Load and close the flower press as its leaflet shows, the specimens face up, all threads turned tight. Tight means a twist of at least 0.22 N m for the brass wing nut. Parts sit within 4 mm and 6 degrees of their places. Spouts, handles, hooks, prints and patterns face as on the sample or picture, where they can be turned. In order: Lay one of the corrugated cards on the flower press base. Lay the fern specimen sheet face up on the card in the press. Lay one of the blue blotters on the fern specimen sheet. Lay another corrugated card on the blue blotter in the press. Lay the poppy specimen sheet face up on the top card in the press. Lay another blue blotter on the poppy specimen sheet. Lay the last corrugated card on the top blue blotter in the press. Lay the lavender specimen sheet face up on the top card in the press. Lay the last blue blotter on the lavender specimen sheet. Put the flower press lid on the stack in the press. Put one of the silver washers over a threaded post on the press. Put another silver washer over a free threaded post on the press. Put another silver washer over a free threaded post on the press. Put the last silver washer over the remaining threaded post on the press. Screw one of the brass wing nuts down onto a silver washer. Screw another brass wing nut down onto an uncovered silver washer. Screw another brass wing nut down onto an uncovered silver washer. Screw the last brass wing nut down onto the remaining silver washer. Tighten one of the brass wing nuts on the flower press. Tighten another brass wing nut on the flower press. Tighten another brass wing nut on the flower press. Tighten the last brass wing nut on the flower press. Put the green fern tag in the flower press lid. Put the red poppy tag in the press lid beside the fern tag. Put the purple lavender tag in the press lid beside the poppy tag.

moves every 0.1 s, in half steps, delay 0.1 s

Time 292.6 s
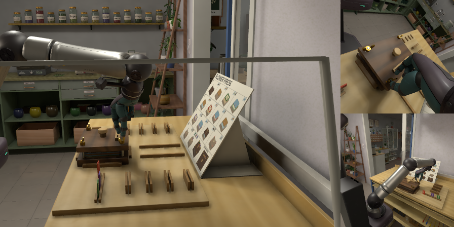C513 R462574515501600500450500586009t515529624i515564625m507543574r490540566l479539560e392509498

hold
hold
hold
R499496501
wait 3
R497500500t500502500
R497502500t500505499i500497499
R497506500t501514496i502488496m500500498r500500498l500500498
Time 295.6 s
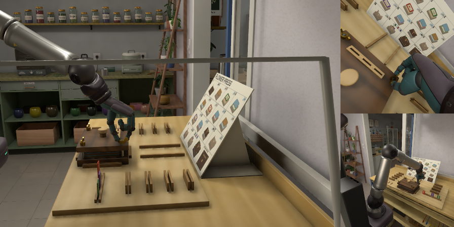C513 R463578515498600500599502515007t513532624i516564626m507543575r490540566l479539559e359484521

R497496500500562497500t506499500i499497499
R497496500499556499500t507499500
R497496500499554499500
R496496498499554499500
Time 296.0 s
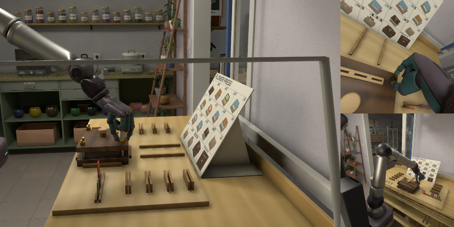C513 R463578515500600501598501480007t513531624i516564626m507543575r490540566l479539559e358484530

R496496498499554499500t505502500i500495499e510512574
R499496499499554501500t504509498i501490497m500500497r500500498l500500498
R499496499499554501500t504515496i502485495r500500497
R497496497499554501500i502485495m500500497r500500497l501500497
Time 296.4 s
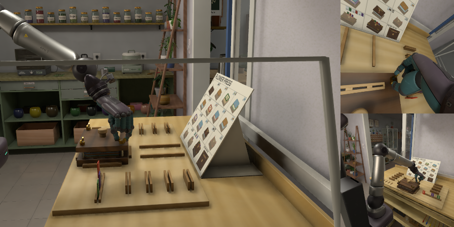C513 R462578515500600501588501452006t511532624i516563625m507543573r490540565l479539558e360486541

R496496498497554500500t506513497i501486496m500500497r500500497
R496496498497554500500t507510497i501488496m500500497r500500497l501501498
R496496498499544499500t507508498i500491497m500500497r500500497l501501498
R496496498500534500500t507505499i499493498m500500497r500500497l500500498
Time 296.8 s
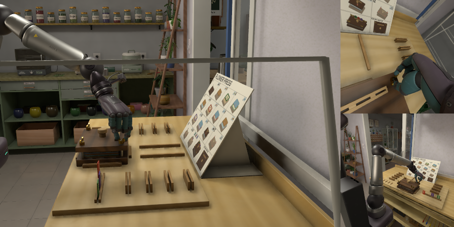C513 R462578515500600500570500429004t508533623i517562625m507543569r490540561l479540555e362489551

R496496498500526500500t508503500i499495498m500500497l500500498
R496496498500522500500t507501501i499496499r500501498l500501498
R496496498500520500500t508500501i499497499m500501499r500502500l500501500
R496498498500520500500t508499501m500500501l500500501
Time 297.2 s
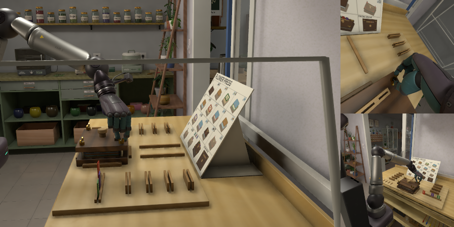C513 R463578515501600500559500420003t507534623i517563625m507543566r490540559l479540553e364491554

R496498498500528503500i499498499m500500503r499500502l500499502
R494498497500538503500t508499501r500500503l500499502
R494498497499546501500t508499501m500500503l500500502
R496498498500550500500t508501500i499497499r500500502
